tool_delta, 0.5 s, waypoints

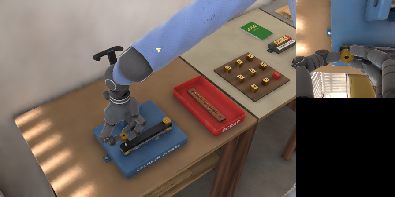R -88 874 691, 0 100 -1, 81 1 58, 15, tips 0 -20 157, 15 17 160, -15 17 160. Camera 1779, -1 71 71, 100 1 0

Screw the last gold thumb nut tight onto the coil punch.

R490499519500500500485t500504498i500495498m500495497
